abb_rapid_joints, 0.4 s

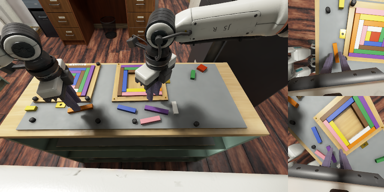R joints 103 17 -105 101 -83 77 35, 423 -25 71, 5 0 -100, 73 -68 4, 26. L joints 73 63 -73 121 84 -95 -18, 383 270 52, 0 0 -100, 96 27 0, 26. Torso joints 303. Base. Head 2 55. Camera 142 2 461, 58 2 -82, 3 -100 0
T_ROB_R: MoveAbsJ [103.2,17.0,-104.6,101.1,-82.5,76.7,35.2], vmax, fine, tool0;
T_ROB_R: g_MoveTo 25.9;
T_ROB_L: MoveAbsJ [72.7,63.3,-73.2,121.3,84.0,-94.9,-17.6], vmax, fine, tool0;
T_ROB_L: g_MoveTo 25.9;
Set_torso [302.8];
Set_base [0.0,0.0,0.0];
Set_head [1.7,54.9];

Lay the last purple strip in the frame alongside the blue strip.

T_ROB_R: MoveAbsJ [102.3,18.9,-103.7,105.0,-82.2,77.7,19.9], vmax, fine, tool0;
